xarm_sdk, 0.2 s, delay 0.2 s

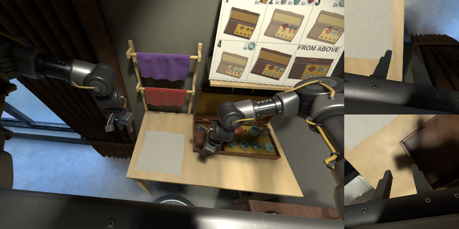R 415 -145 115, 6 11 -99, 92 -38 1, 40. L 445 257 222, 0 1 -100, 23 97 1, 40. Base. Head 5 52. Camera 125 5 758, 62 5 -78, 8 -100 0
right.set_servo_cartesian([414.6, -145.4, 115.3, 179.4, -7.0, 67.7])
right.set_gripper_position(308)
left.set_servo_cartesian([444.7, 257.4, 222.4, 179.6, -0.1, 166.9])
left.set_gripper_position(306)
base.move(0.0, 0.0, 0.0)
head.move(4.5, 51.5)

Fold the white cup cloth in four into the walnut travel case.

right.set_servo_cartesian([415.2, -112.2, 114.9, 179.2, -6.0, 73.3])
left.set_servo_cartesian([444.3, 245.5, 192.2, 180.0, -0.1, 184.7])
base.move(0.1, 0.0, 0.0)
